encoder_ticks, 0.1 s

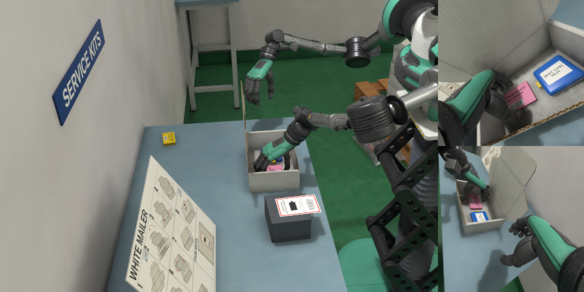R joints 24 39 -9 96 72 -79 -29, 499 -242 994, -5 18 -98, 70 71 9, 60, tips 15 9 125, 21 84 125, 4 85 125, -13 85 121, -28 86 109. L joints 84 27 -115 98 36 -61 96, 490 39 879, -1 0 -100, -100 0 1, 62, tips 15 -9 125, 21 -85 126, 4 -87 125, -13 -85 122, -28 -87 109. Torso joints 354. Base. Camera 600 1315 1830, 4 -83 -55, -100 0 -7
2324,2490,1950,3135,2871,1148,1722,60,15,9,125,21,84,125,4,85,125,-13,85,121,-28,86,109,3002,2353,742,3165,2458,1357,3146,62,15,-9,125,21,-85,126,4,-87,125,-13,-85,122,-28,-87,109,354,0,0,2048

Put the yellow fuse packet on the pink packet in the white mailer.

2324,2490,1951,3135,2871,1148,1722,60,15,9,125,21,84,125,4,85,125,-13,85,121,-28,87,109,3050,2369,751,3207,2504,1335,3129,60,15,-9,125,21,-84,126,4,-85,125,-13,-85,122,-28,-87,109,354,0,0,2048
